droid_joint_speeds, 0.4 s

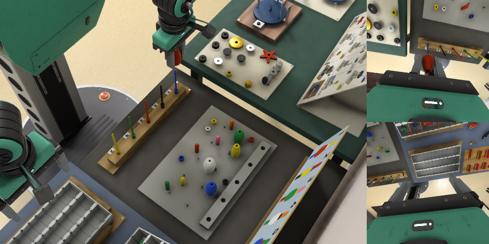R joints 113 69 -88 119 -71 106 -127, 452 -344 1063, 0 0 -100, 0 -100 0, 110. L joints 96 42 -89 134 97 -91 92, 389 132 934, -1 0 -100, 0 -100 0, 29. Torso joints 542. Base. Camera 858 -423 1797, -33 41 -85, 79 61 -2

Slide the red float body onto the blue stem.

[0.00, 0.00, 0.00, 0.00, 0.00, 0.00, 0.00, 0.00, -0.09, 0.00, -0.06, 0.03, -0.13, 0.04, 0.02, 1.00, 0.000, 0.000, 0.000, 0.000]
